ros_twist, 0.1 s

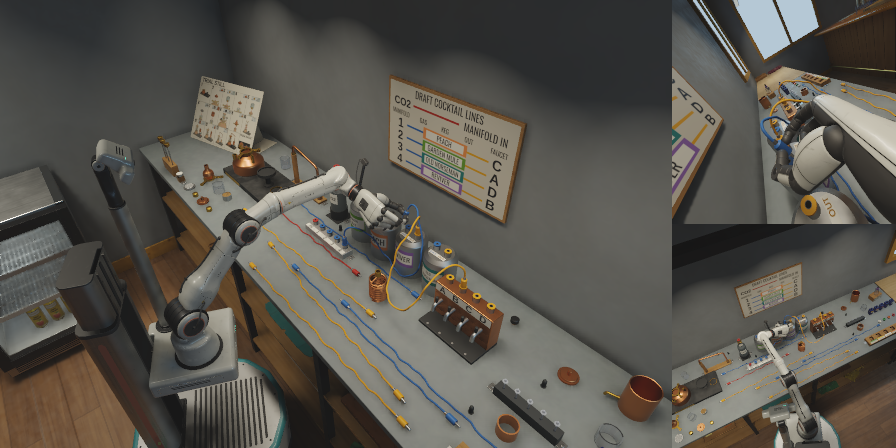R 877 121 1034, 87 -17 -46, -18 -98 3, 2, tips 25 49 154, 27 82 156, 9 64 89, -14 62 79, -31 59 72. Base. Camera 394 -1117 2029, 14 78 -61, 97 -22 -6

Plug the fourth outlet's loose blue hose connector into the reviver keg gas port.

twist: {linear: {x: 0.025, y: -0.007, z: -0.001}, angular: {x: -0.20, y: -0.68, z: -0.18}}
gripper: {position: 0.000}
thumb: {thumb_x: 0.005, thumb_y: 0.026, thumb_z: -0.015}
index: {index_x: 0.005, index_y: -0.025, index_z: -0.015}
middle: {middle_x: 0.000, middle_y: 0.000, middle_z: 0.000}
ring: {ring_x: 0.000, ring_y: 0.000, ring_z: 0.000}
little: {little_x: 0.000, little_y: 0.000, little_z: 0.000}
cmd_vel: {linear: {x: 0.000, y: 0.000}, angular: {z: 0.00}}
